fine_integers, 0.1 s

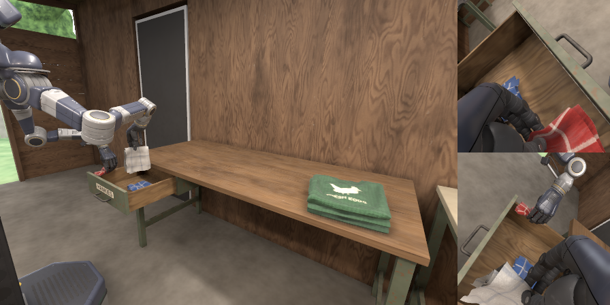R 435 -206 972, 0 1 -100, 0 100 1, 0, tips 16 41 123, 21 57 125, 4 56 125, -12 53 122, -27 54 109. L 434 165 763, 0 4 -100, -1 100 4, 1, tips 16 -41 123, 21 -57 125, 4 -57 125, -13 -52 121, -28 -54 109. Base. Camera -85 -1232 1243, 75 60 -26, 63 -78 2
43460,-20598,97235,18,31403,90,23,1568,4100,12298,2084,5657,12518,397,5590,12459,-1233,5265,12181,-2747,5427,10925,43444,16472,76281,171,-31394,-597,80,1602,-4122,12314,2133,-5726,12516,383,-5679,12482,-1254,-5250,12136,-2760,-5430,10905,0,0,0

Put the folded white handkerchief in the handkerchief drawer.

43458,-20574,97251,18,31410,97,0,1593,4833,12030,2052,5118,12337,406,5427,12393,-1228,5222,12164,-2738,5492,10927,43459,15212,75430,171,-31391,-989,0,1652,-4877,12062,2088,-5131,12309,399,-5405,12355,-1250,-5218,12122,-2770,-5470,10906,-2,3,0
